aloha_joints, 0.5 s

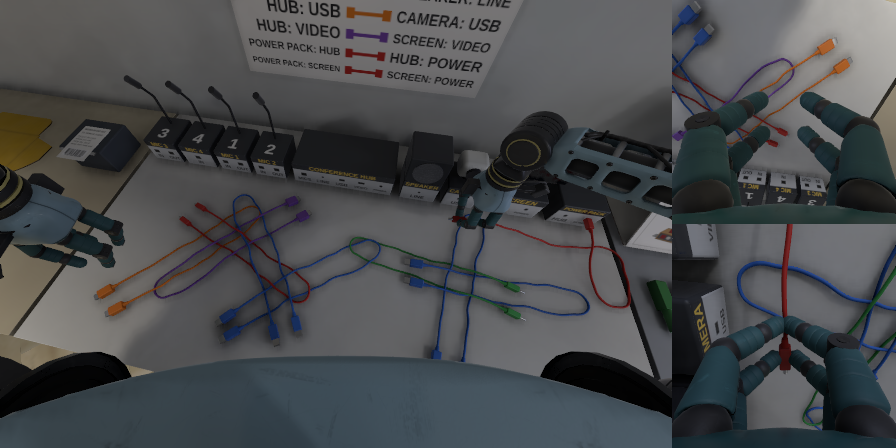R joints 82 70 -97 113 82 -78 -130, 423 -294 65, 0 0 -100, -100 9 0, 0, tips 18 -5 130, 19 5 131, -19 11 131, -19 -10 130. L joints 126 108 -113 139 -88 106 123, 289 370 191, 0 0 -100, 0 100 0, 27, tips 19 22 131, 19 -21 131, -19 -21 131, -19 21 131. Torso joints 666. Base. Head 0 60. Camera 119 0 569, 50 0 -87, 0 -100 0
[2.200, 1.892, -1.970, 2.425, -1.543, 1.849, 2.145, 0.24, 0.019, 0.022, 0.131, 0.019, -0.021, 0.131, -0.019, -0.021, 0.131, -0.019, 0.021, 0.131, 1.429, 1.214, -1.689, 1.975, 1.423, -1.360, -2.267, 0.00, 0.018, -0.005, 0.130, 0.019, 0.005, 0.131, -0.019, 0.011, 0.131, -0.019, -0.010, 0.130, 0.666, 0.000, 0.000, 0.000, -0.001, 1.049]

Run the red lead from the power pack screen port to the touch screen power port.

[2.200, 1.893, -1.970, 2.426, -1.543, 1.849, 2.145, 0.24, 0.019, 0.022, 0.131, 0.019, -0.022, 0.132, -0.019, -0.022, 0.132, -0.019, 0.022, 0.132, 1.454, 1.373, -1.606, 1.961, 1.496, -1.442, -1.719, 0.00, 0.018, 0.026, 0.107, 0.019, -0.038, 0.089, -0.019, -0.032, 0.094, -0.019, 0.033, 0.093, 0.666, 0.000, 0.000, 0.000, -0.001, 1.047]
